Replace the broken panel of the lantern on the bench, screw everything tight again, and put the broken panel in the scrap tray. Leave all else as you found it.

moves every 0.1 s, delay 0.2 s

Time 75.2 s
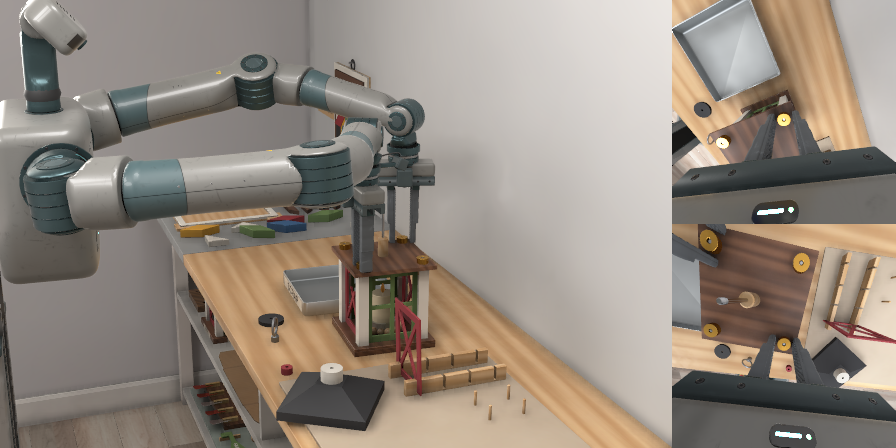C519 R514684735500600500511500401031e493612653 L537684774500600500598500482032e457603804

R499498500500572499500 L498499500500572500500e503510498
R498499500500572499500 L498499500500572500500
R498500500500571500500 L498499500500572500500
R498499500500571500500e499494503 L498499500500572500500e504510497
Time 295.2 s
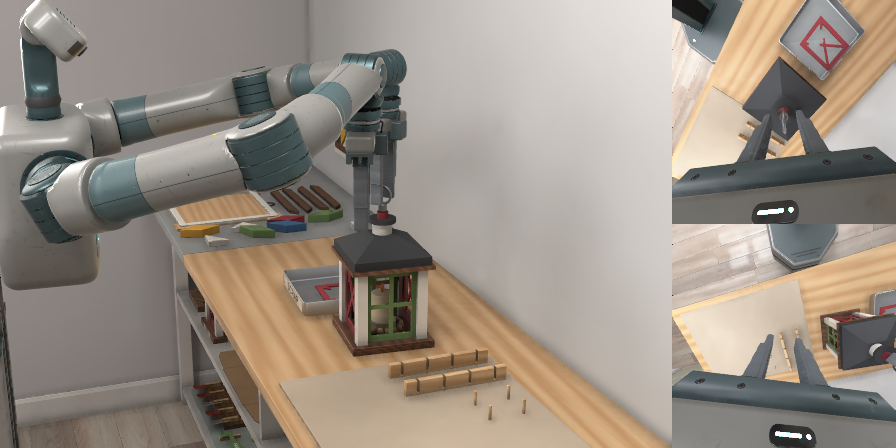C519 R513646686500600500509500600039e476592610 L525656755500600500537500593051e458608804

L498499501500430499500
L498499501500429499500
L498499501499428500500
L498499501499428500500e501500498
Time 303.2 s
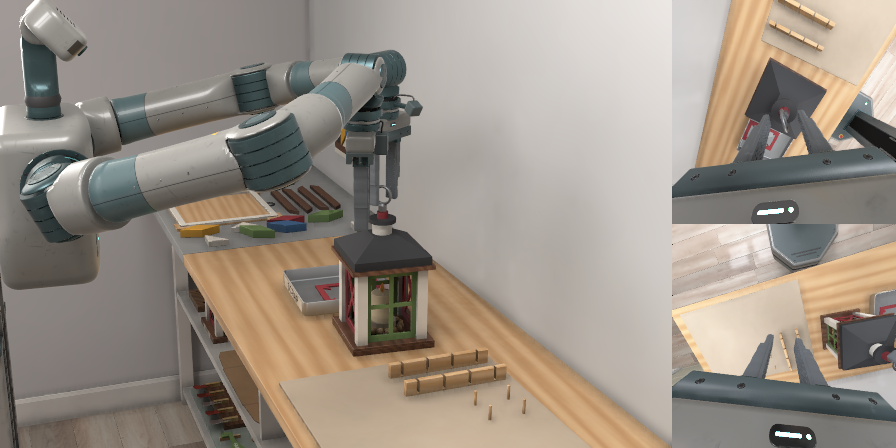C519 R513646686500600500509500600039e476592610 L525656755500600500454500411051e457606804

L498499501500428500500
L498499501500429500500
L498499501500429500500
L498499501500428500500e500498497
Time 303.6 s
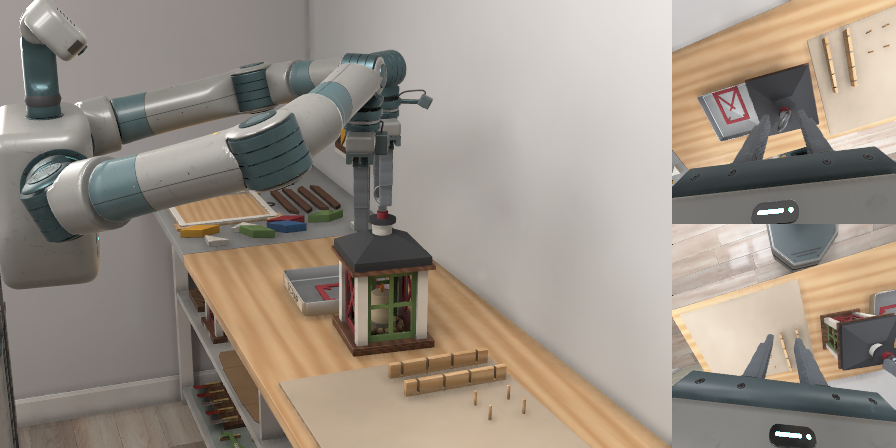C519 R513646686500600500509500600039e476592610 L525656755500600500543500410051e457606804

L499499501500428500500
L499499501500428500500
L498499500500429500500e500497497
L498499500500429499500
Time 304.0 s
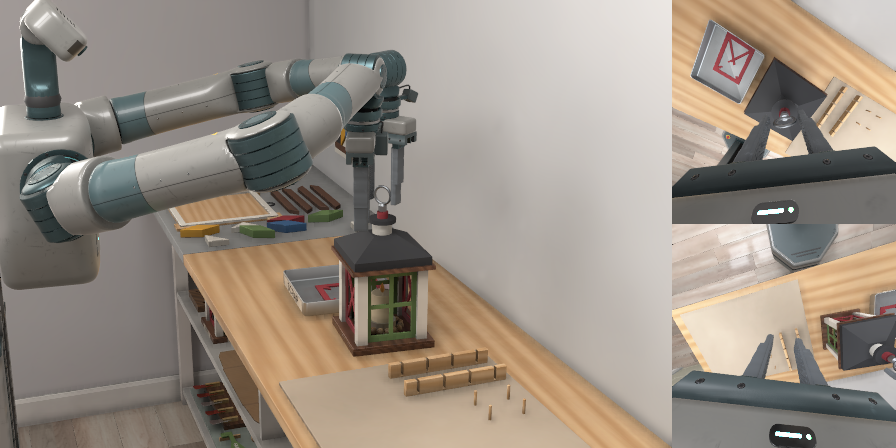C519 R513646686500600500509500600039e476592610 L525656755500600500592500462051e457605804

L498499500500428499500
L498499501500433499500
L498499501499459500500
L498499501499492500460
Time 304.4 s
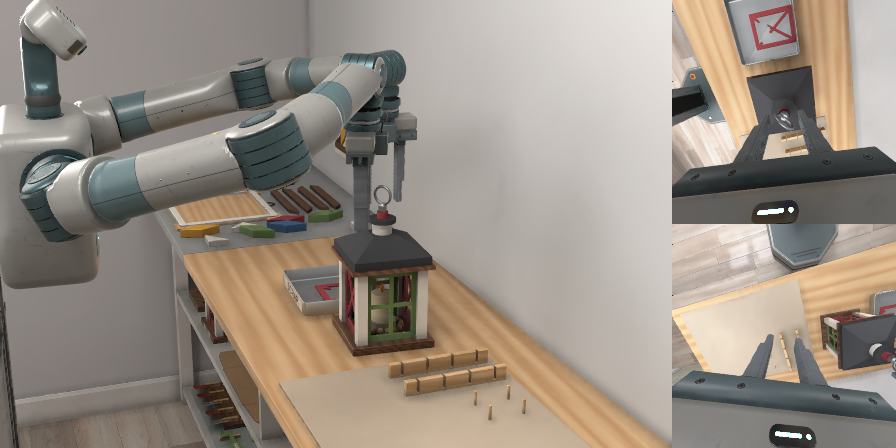C519 R513646686500600500509500600039e476591610 L525656755500600500591500541051e457604804

L498499501500528500460e501501497
L498499501500552500460
L498499501500565500487
L498499501500570500500e502503496
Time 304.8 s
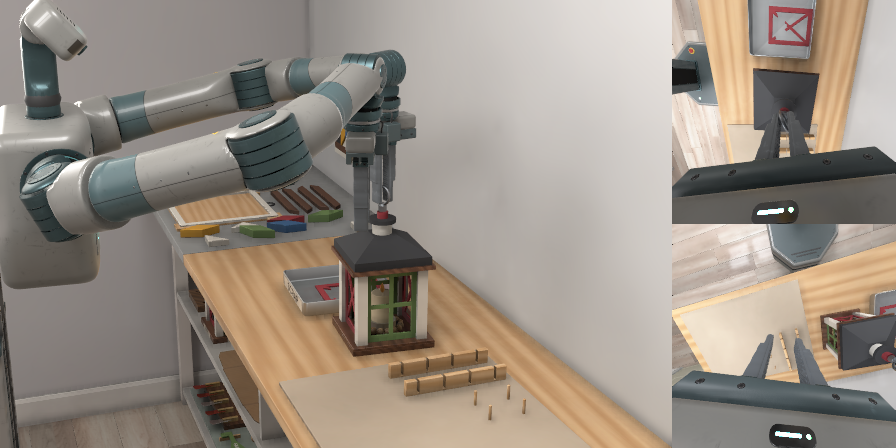C519 R513646686500600500509500600039e476592610 L525656755500600500595500530005e457604805

L498499501500571500500
L498499501500572500500
L498499501500572500500
L498499501500572500500e502504496
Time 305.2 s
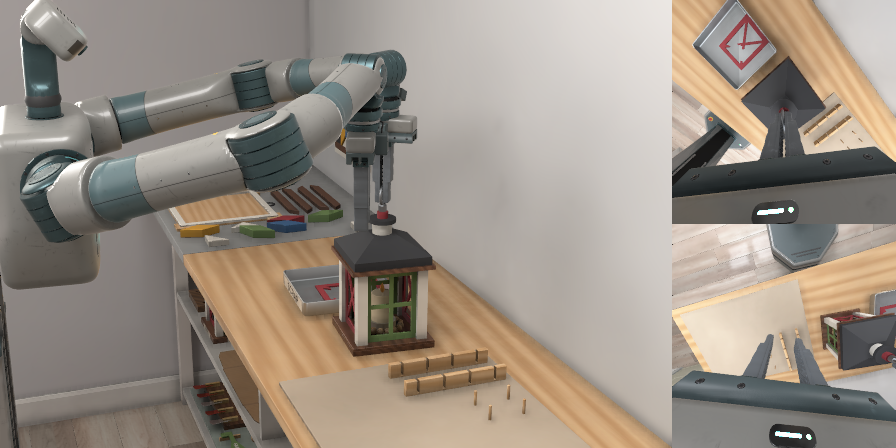C519 R513646686500600500509500600039e476592610 L525656755500600500588500452005e457605804

L497499501500572500500
L497499501500572500500
L497499501500572500500e501502497
L497499501500572500500
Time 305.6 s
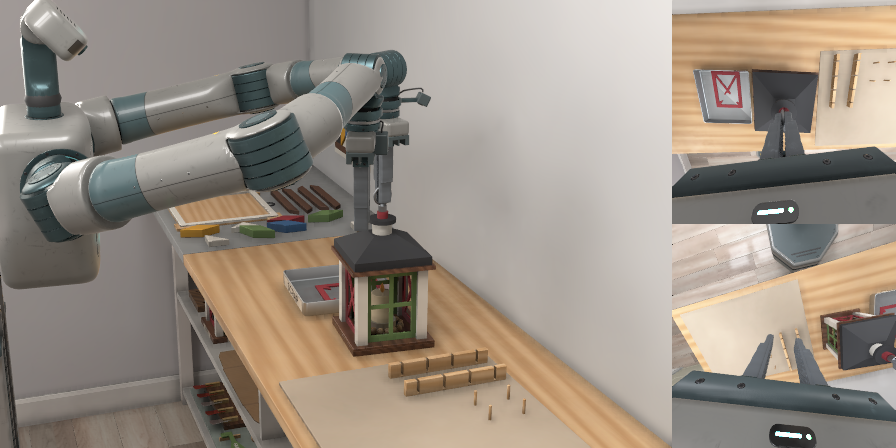C519 R513646686500600500509500600039e476591610 L525656755500600500523500403005e457606804

L497499501500571500500
L497499501500571500500
L497499502500572500500e501502497
L497499502500572500500
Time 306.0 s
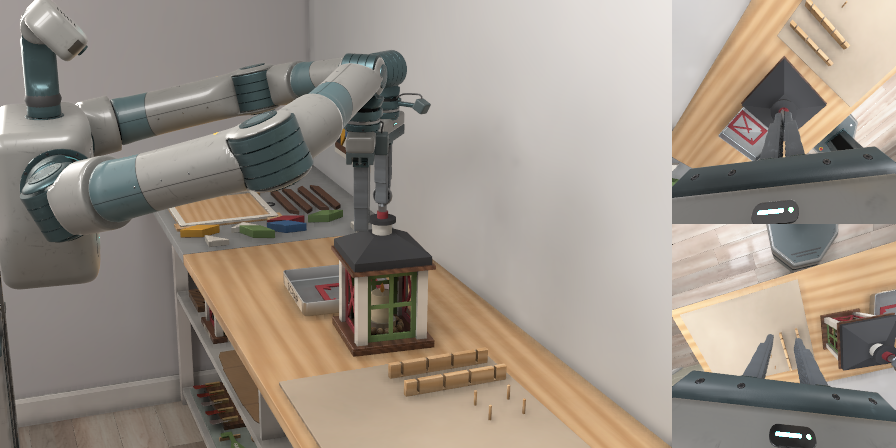C519 R513646686500600500509500600039e476591610 L525656755500600500445500417005e458607804

L498499502500572500500
L498499502500572500500
L498499502500572500500e501503497
L498499502500571500500
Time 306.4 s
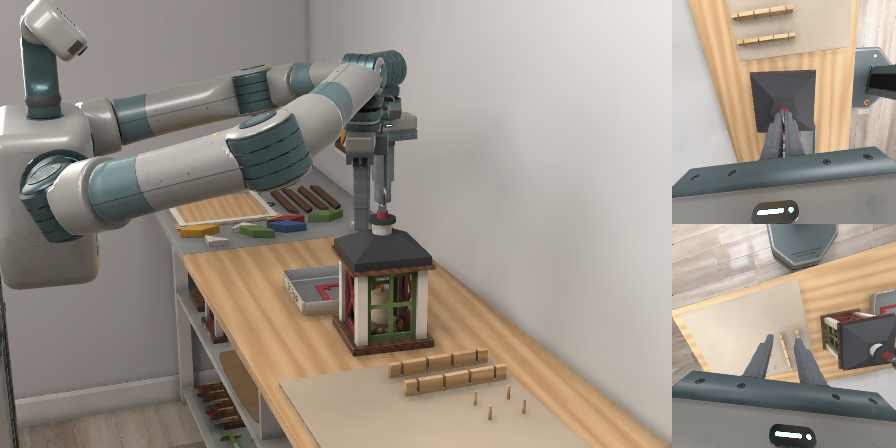C519 R513646686500600500509500600039e476592610 L525656755500600500401500485005e458607804

L498499502500571500500
L498499502500571500500e501502497
L498499502500572500500
L498499502500572500500
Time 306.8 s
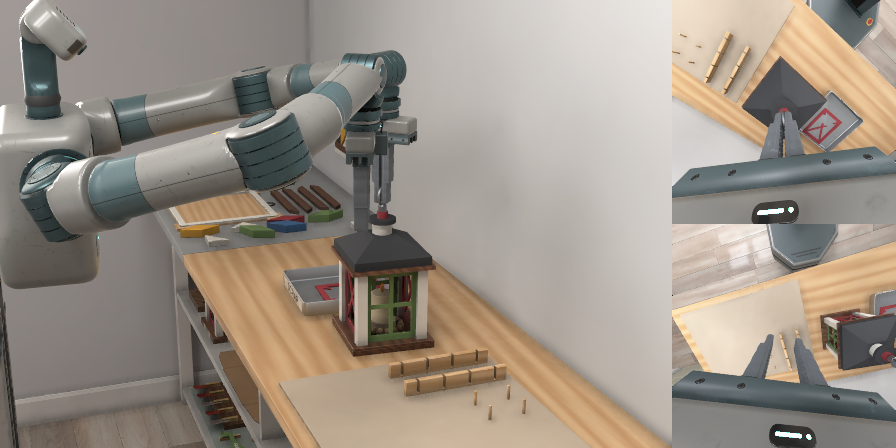C519 R513646686500600500509500600039e476591610 L525656755500600500422500562005e458608804

L499499502500572500500e501501496
L499499502500572500500
L499499502500572500500
L499499501500568500500e501500496
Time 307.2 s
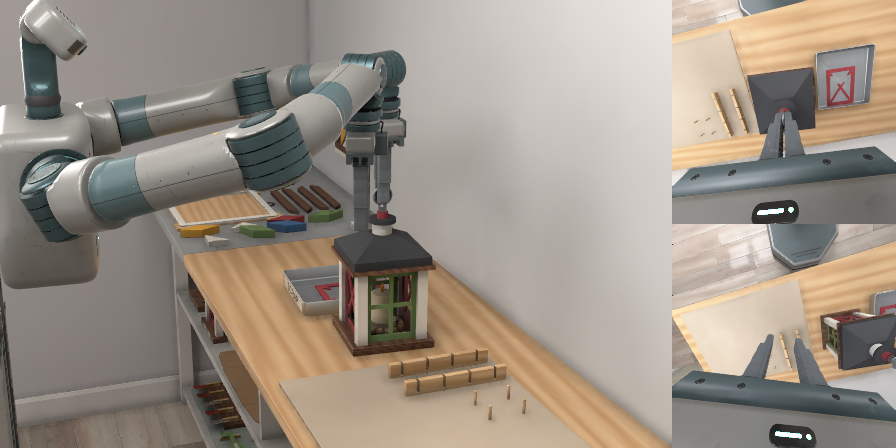C519 R513646686500600500509500600039e476592610 L525656755500600500494500600005e458608804

L499499501500549500500
hold
hold
hold
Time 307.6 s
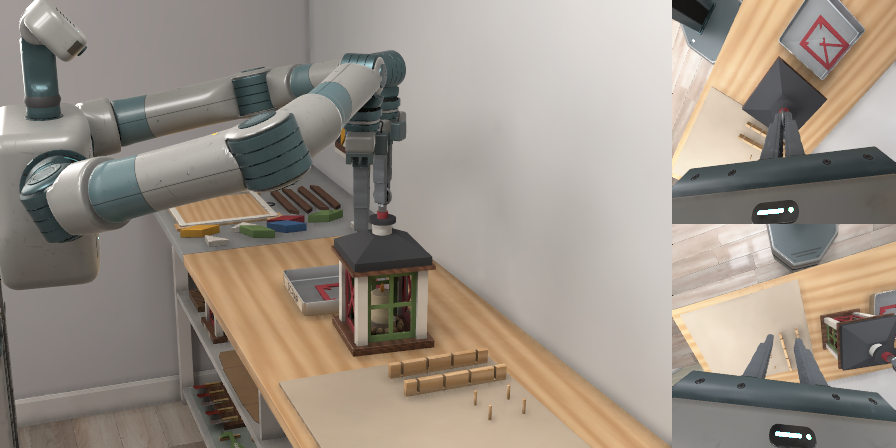C519 R513646686500600500508500600039e476592610 L525656755500600500553500585005e458608804

hold
hold
L499499501500492500540
L499499501500481500540
L498499501500462500532
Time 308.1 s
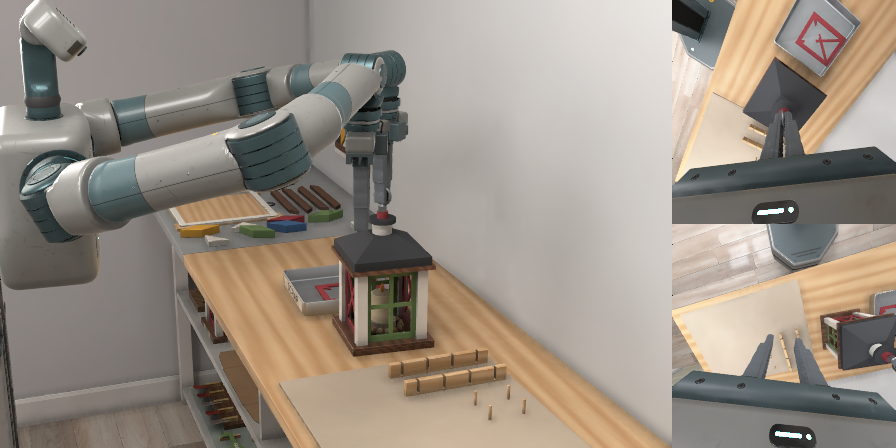C519 R513646686500600500508500600039e476592610 L525656755500600500554500584006e458608804

L497499500500446500500
L497499501500435500500e501498497
L498499501500430500500
L499499501500429500500
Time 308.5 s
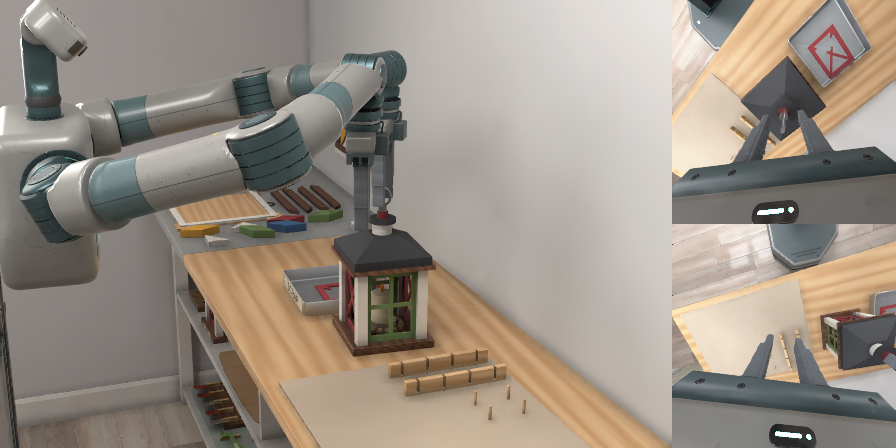C519 R513646686500600500509500600039e476592610 L525656755500600500513500599051e458608804

L499499501500428499500
L498499500500428499500e501500498
L498499501500428500500
L498499501500429500500
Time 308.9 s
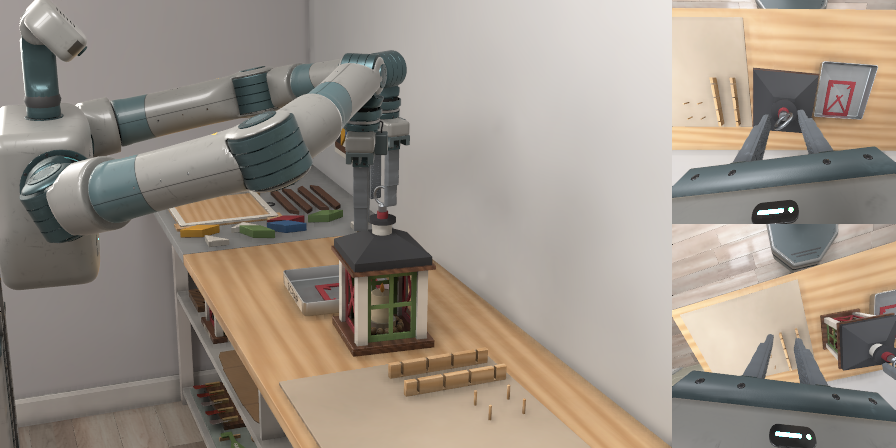C519 R513646686500600500509500600039e476592610 L525656755500600500436500577051e458608804

L498499501500429500500e500499497
L498499500500429500500
L498499501500428500500
L498499501500428500500e501498496
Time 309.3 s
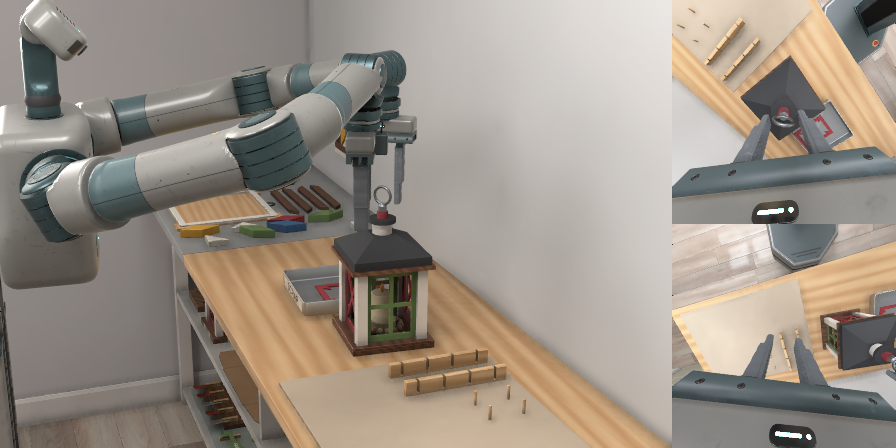C519 R513646686500600500509500600039e476592610 L525656755500600500400500505051e458607804

L498499501500428500500
L499499501500428499500
L499499500499428499500
L498499500499428500500e500498498
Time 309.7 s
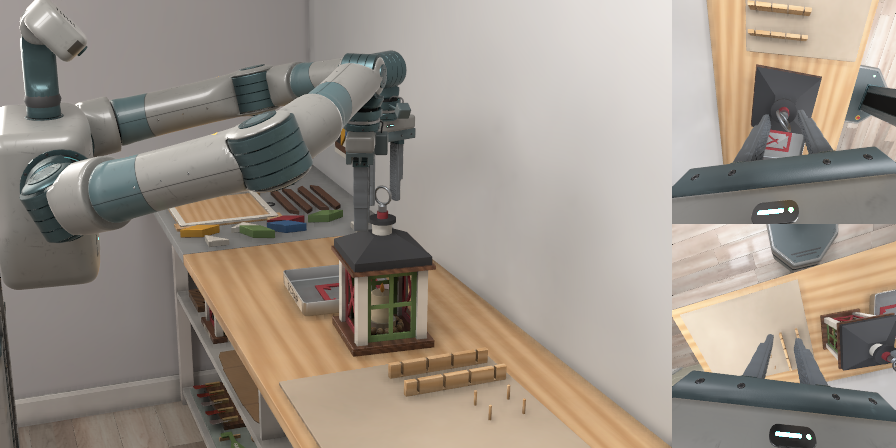C519 R513646686500600500509500600039e476592610 L525656755500600500429500430051e457607804

L498499501499429500500
L498499501500429500500
L498499501500429500500
L498499501500428500500e501499497
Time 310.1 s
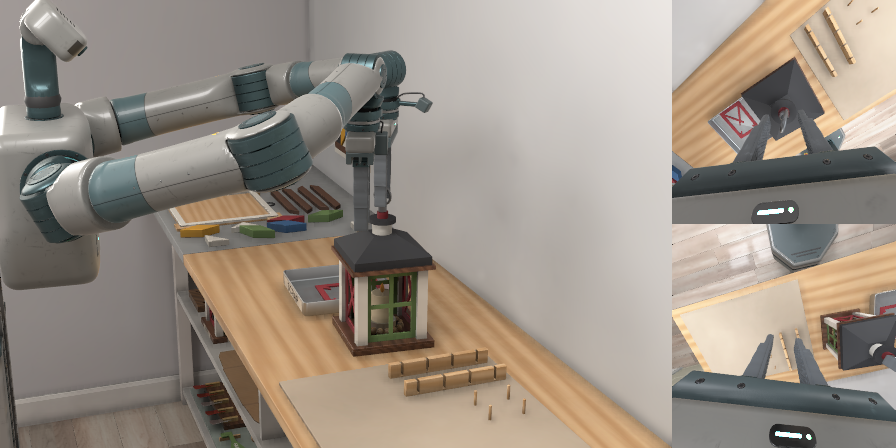C519 R513646686500600500509500600039e476592610 L525656755500600500504500400051e457606804

L498499501500428500500
L498499501500428500500
L498499501499428500500e501497497
L498499501499428500500
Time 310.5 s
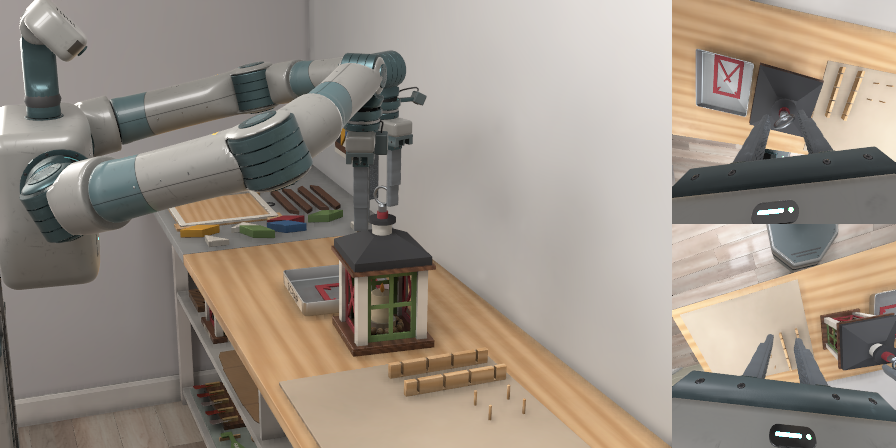C519 R513646686500600500509500600039e476591610 L525656755500600500576500435051e457605804

L499498501500428499500
L499499501500429500500
L498499500500434500500e501498496
L498500501500459500500
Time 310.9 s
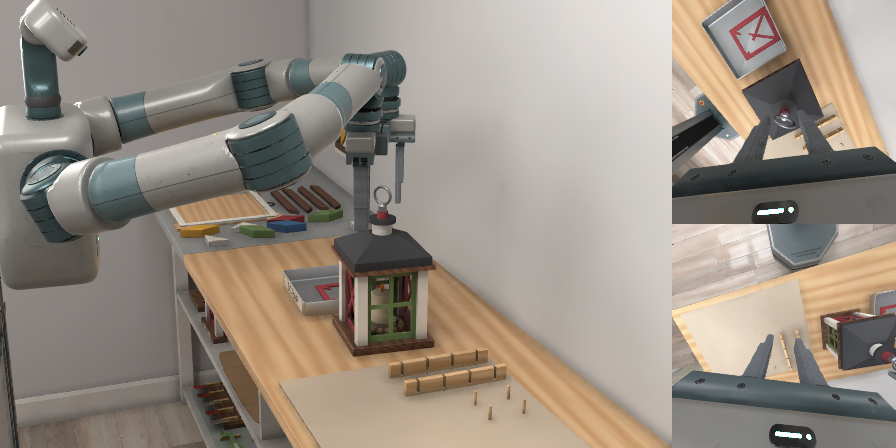C519 R513646686500600500509500600039e476592610 L525656755500600500599500513051e457604804

L498499500500491499460
L498499501500527500460
L498499501500551500460
L498499501500564500500e502504497
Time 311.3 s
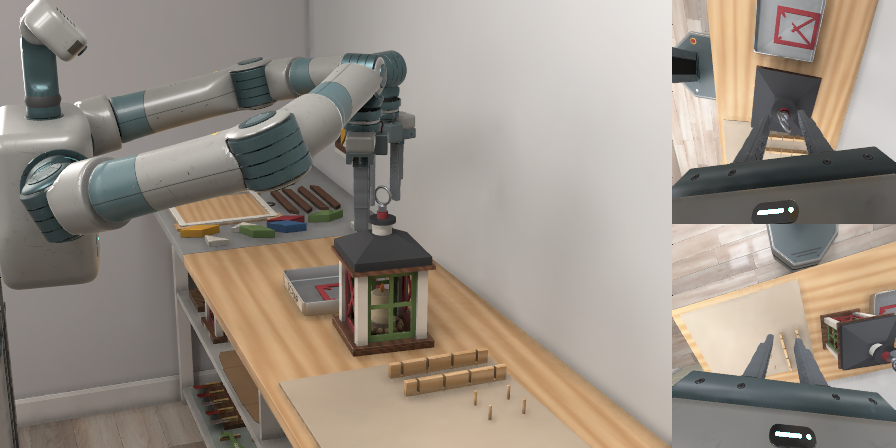C519 R513646686500600500509500600039e476592610 L525656755500600500589500546051e457604804

L499499501500568500500
L498499500500569500471
L498499500500570500500
L497499500500570500500e501505498
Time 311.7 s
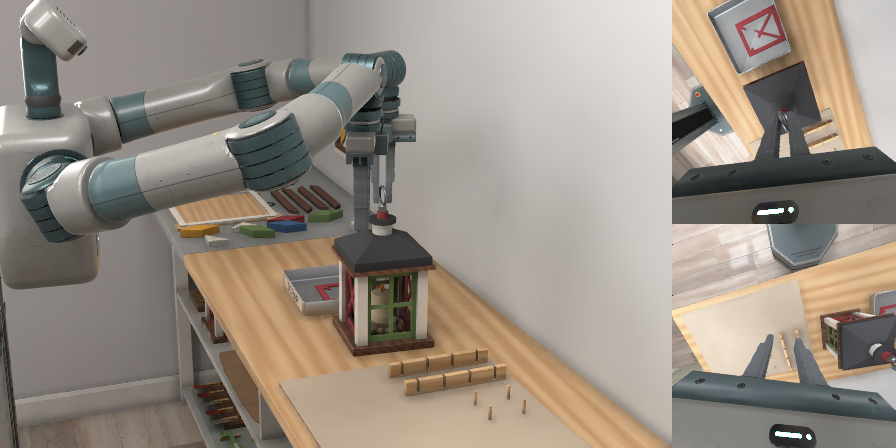C519 R513646686500600500509500600039e476592610 L525656755500600500596500473005e457605804

L497499500500570500500
L497499500500570500500e501502497
L497499501500570500500
L497500501500570500500
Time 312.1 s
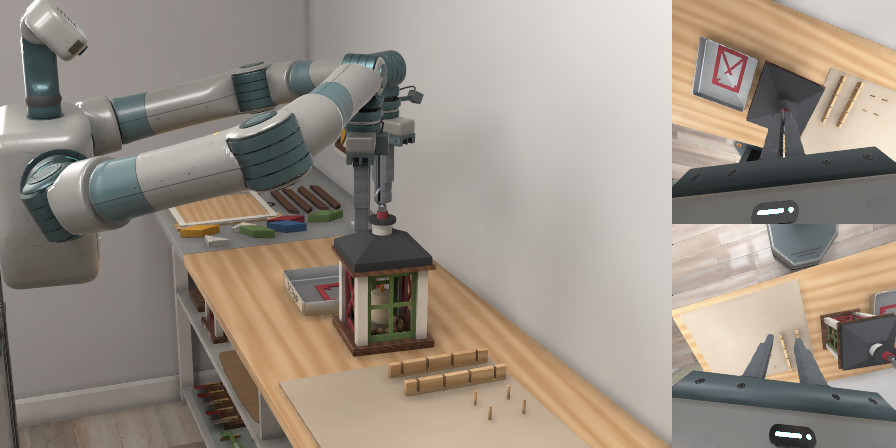C519 R513646686500600500509500600039e476592610 L525656755500600500556500417005e457606804

L497500501500570500500e502503497
L497500501500570500500
L497500501500571500500
L497500502500571500500
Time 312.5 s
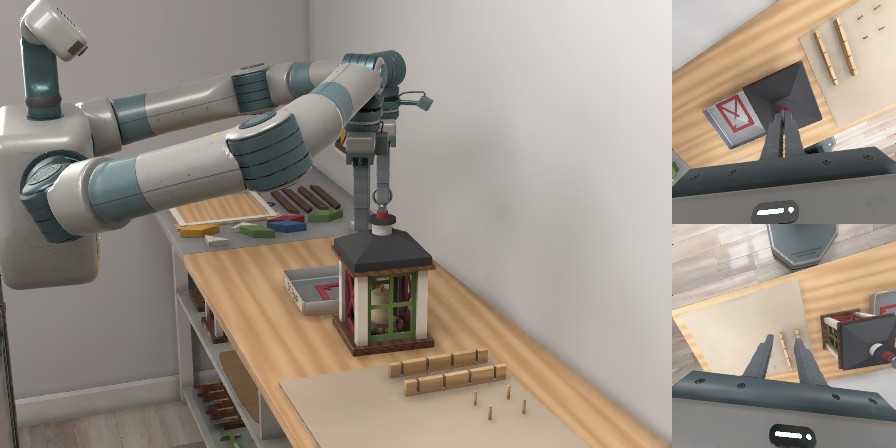C519 R513646686500600500509500600039e476592610 L525656755500600500478500402005e457606805

L497499502500570500500e502501496
L497499502501570500500
L497499502501570500500
L498499502501570500500
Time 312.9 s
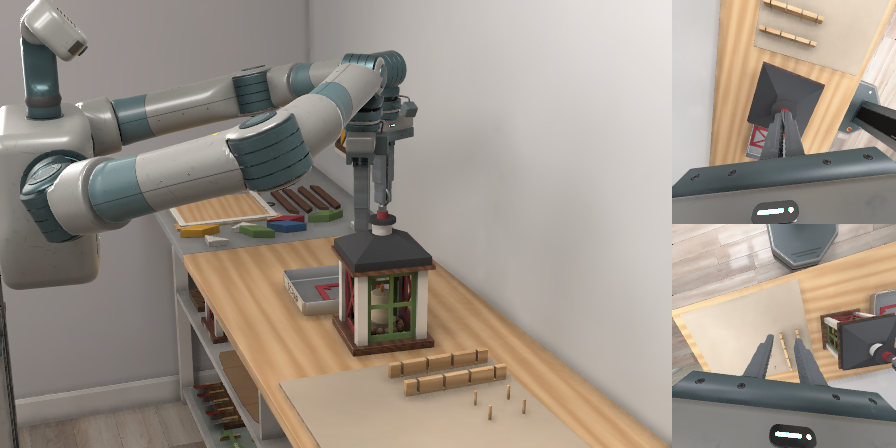C519 R513646686500600500509500600039e476592610 L525656754500600500409500458005e457607804

L498499502500570500500e501503497
L498499503500570500500
L498499503500568500500
L498499503500558499500
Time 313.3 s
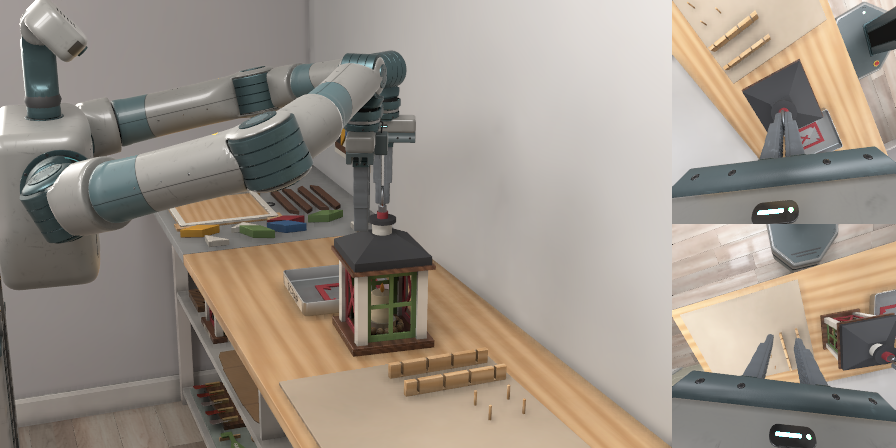C519 R513646686500600500508500600039e476591610 L525656754500600500407500537005e458608804

L499499502500547499500e501500497
L499499502500538499500
L499499502500534499500
L499499502500527499500
